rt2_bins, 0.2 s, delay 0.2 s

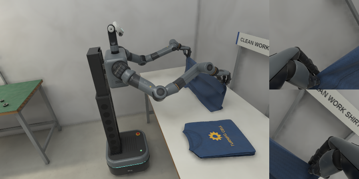R 793 -293 1046, 34 1 -94, 94 3 34, 0, tips 16 37 125, 24 52 125, 6 53 125, -13 48 121. L 782 305 1048, 34 1 -94, -94 -1 -34, 0, tips 16 -36 124, 24 -52 125, 6 -53 126, -13 -48 121. Base. Camera 94 -1243 1655, 5 86 -51, 99 -12 -11

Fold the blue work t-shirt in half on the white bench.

0 128 128 128 128 128 128 253 128 128 128 128 128 128 128 128 128 128 128 128 128 128 128 128 128 128 255 128 128 128 128 128 128 128 128 128 128 128 128 128 128 128
